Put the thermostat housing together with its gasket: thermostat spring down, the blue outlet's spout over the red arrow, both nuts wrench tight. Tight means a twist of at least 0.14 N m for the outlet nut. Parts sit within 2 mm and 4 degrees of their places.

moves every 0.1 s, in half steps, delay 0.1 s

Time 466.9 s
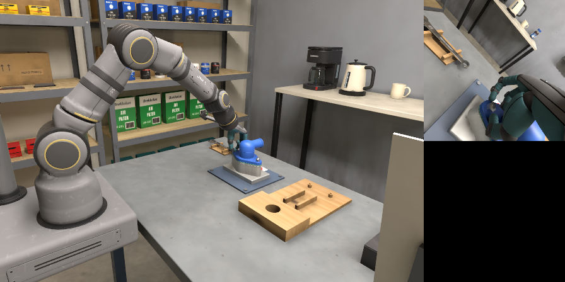C520 R523595485499600500579500561005t505526590i524550592m506537563e457509418

Rt503506499i496494498
Rt504506498i496494498
Rt504504499
Rt504502499
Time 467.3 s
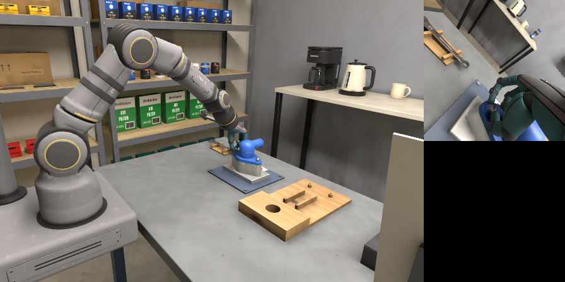C520 R523595485499600500579500561000t506530590i522547592m506537563e457509418

Rt505502499i497497498
Rt505502499i496497498
Rt506502499i496497498
Ri496496498
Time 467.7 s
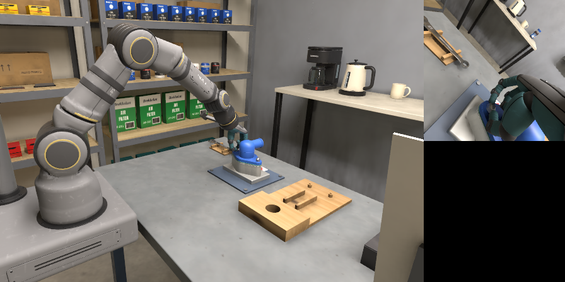C520 R523595485499600500579500561002t510528591i519549592m506537563e457509418

Rt506503498i497496498
hold
hold
Rt501498500i499502500
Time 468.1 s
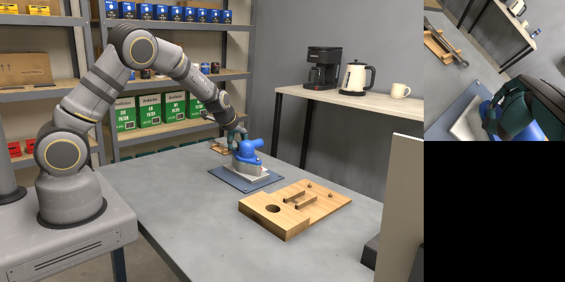C520 R523595485499600500580500561003t515528590i516549592m506537563e457509418

R500500500t501496500i499505499
Rt500496500
Rt497498500i503502500
Rt492500500i507499500
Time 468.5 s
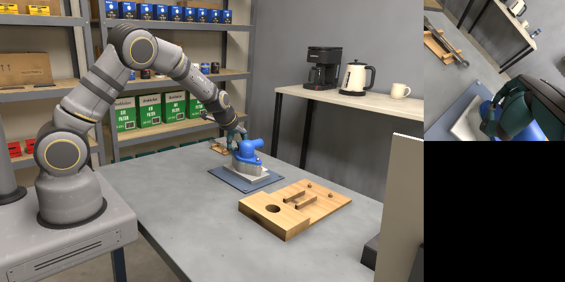C520 R523596485499600500579500561008t515524590i515553591m506537563e457509418

Rt490502500i509497500
Rt492502500i506496500
Rt497504500i502495500
Rt501505500i498494499
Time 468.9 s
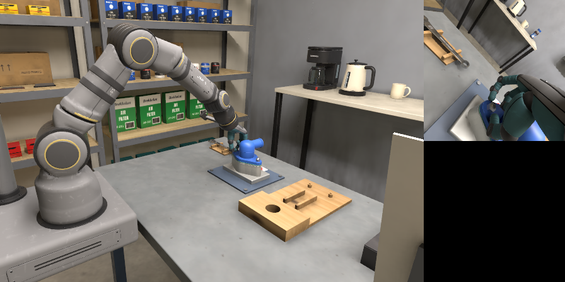C520 R523596485499600500579500561004t505526590i524549592m506537563e457509418

Rt504507499i496493498
Rt505504499
R500500498i497496498
Ri497497498
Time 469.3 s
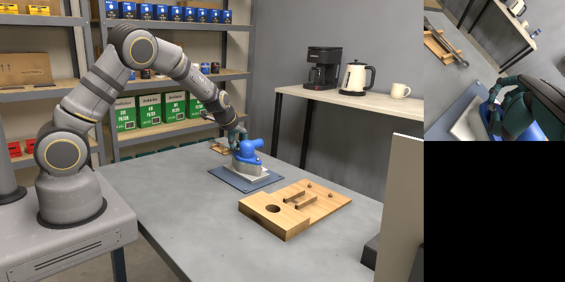C520 R523595485499600500579500561000t507529590i522547592m506537563e457509418

Rt505502499i497497498
Rt505502499i496497498
Rt506502499
Rt506502498i496496497
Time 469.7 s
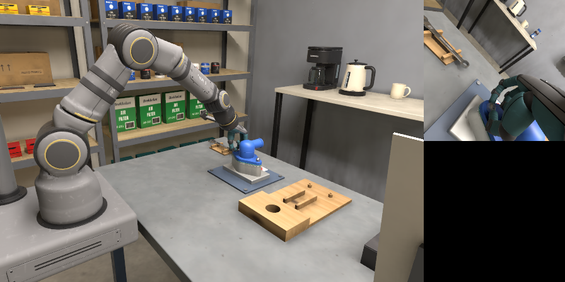C520 R523596485499600500579500561002t511528591i518549593m506537563e457509418

Rt505503498
Rt504503498
Rt502498500i500501499
Rt502497500i500504500
